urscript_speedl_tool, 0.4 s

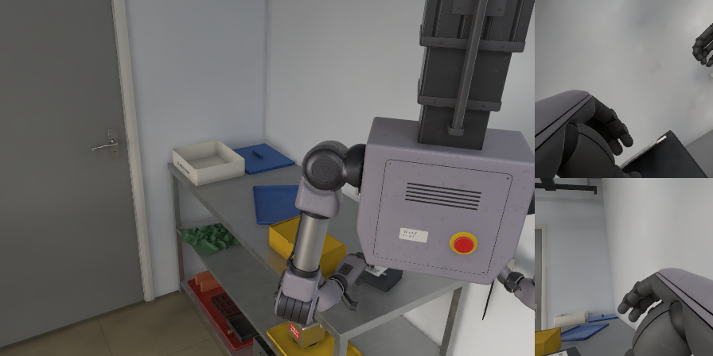R 634 872 1244, -79 41 45, 11 -62 77, 62, tips 15 8 125, 24 86 126, 5 86 126, -14 86 121, -36 86 110. L 350 946 1297, 58 53 63, -36 85 -39, 28, tips 15 -25 124, 22 -69 125, 5 -68 125, -13 -69 122, -33 -70 110. Base. Camera 1876, 1 43 90, 100 -2 0

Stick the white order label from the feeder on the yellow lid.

speedl(in_tool([0.000, 0.000, 0.000, 0.00, 0.00, 0.00]), a=5) # right
rq_move(89) # right
set_thumb([0.000, 0.000, 0.000]) # right
set_index([0.000, 0.000, 0.000]) # right
set_middle([0.000, 0.000, 0.000]) # right
set_ring([0.000, 0.000, 0.000]) # right
set_little([0.000, 0.000, 0.000]) # right
speedl(in_tool([-0.004, -0.022, 0.038, 0.00, 0.00, 0.00]), a=5) # left
rq_move(180) # left
set_thumb([0.000, 0.000, 0.000]) # left
set_index([0.000, 0.000, 0.000]) # left
set_middle([0.000, 0.000, 0.000]) # left
set_ring([0.000, 0.000, 0.000]) # left
set_little([0.000, 0.000, 0.000]) # left
set_base([0.000, 0.000, 0.000])
